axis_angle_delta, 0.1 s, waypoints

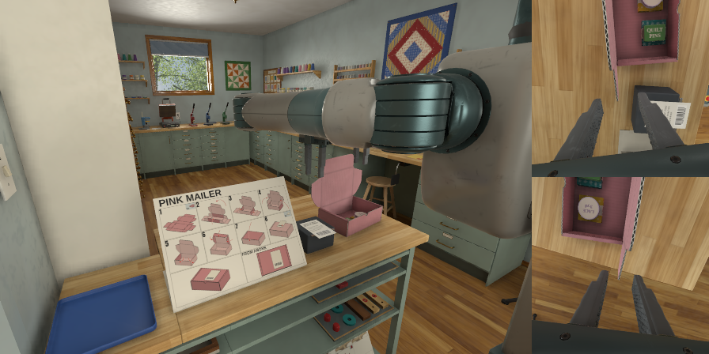R 715 -242 233, -2 -1 -100, 97 25 -2, 36. L 635 51 234, -3 -1 -100, -95 -32 3, 52. Base. Camera -245 599 544, 89 -34 -30, -37 -93 -1

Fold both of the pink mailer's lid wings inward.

right position: 0.0 0.1 0.0; rotation: 0.68 0.05 -0.74 0.3
left position: 0.5 -0.4 0.1; rotation: 0.03 -0.32 -0.95 4.9
base: 0.0 0.0 0.0
